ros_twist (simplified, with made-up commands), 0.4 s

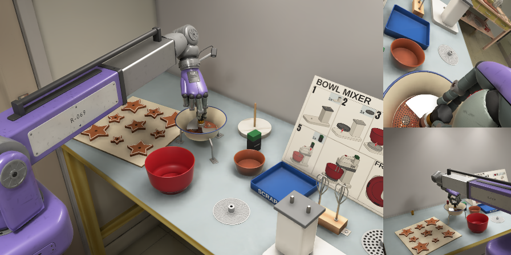R 676 40 988, 0 0 -100, -54 -84 0, 19, tips 15 30 122, 24 63 123, 7 64 123, -8 30 73, -17 31 64. Base. Camera -107 -759 1683, 57 61 -56, 71 -71 -5

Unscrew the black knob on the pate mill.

twist: {linear: {x: 0.000, y: 0.002, z: 0.000}, angular: {x: 0.01, y: 0.01, z: 1.51}}
gripper: {position: 0.004}
thumb: {thumb_x: 0.001, thumb_y: 0.009, thumb_z: -0.003}
index: {index_x: 0.000, index_y: -0.003, index_z: 0.000}
middle: {middle_x: -0.002, middle_y: -0.005, middle_z: -0.001}
ring: {ring_x: 0.001, ring_y: -0.003, ring_z: -0.010}
little: {little_x: -0.002, little_y: -0.004, little_z: -0.010}
cmd_vel: {linear: {x: 0.000, y: 0.000}, angular: {z: 0.000}}
